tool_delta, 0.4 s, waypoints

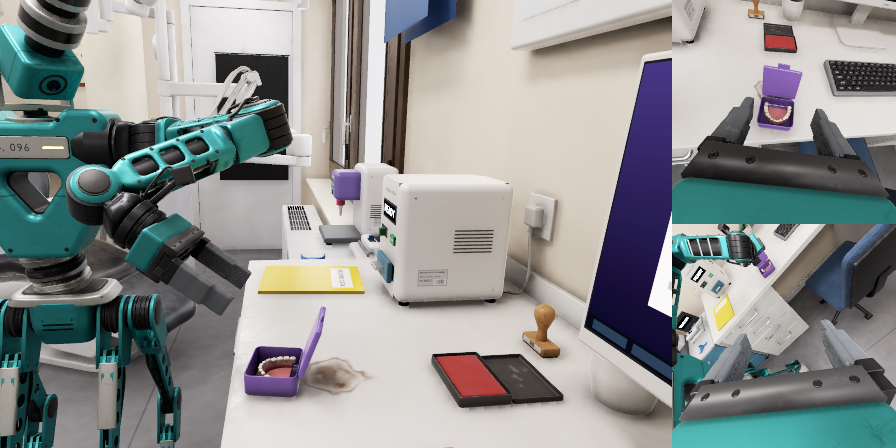R -641 80 573, 81 58 -5, -32 36 -87, 94. L -134 222 561, 83 56 -5, -7 0 -100, 78. Camera 358, 0 23 97, 100 -2 0

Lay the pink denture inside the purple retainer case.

done
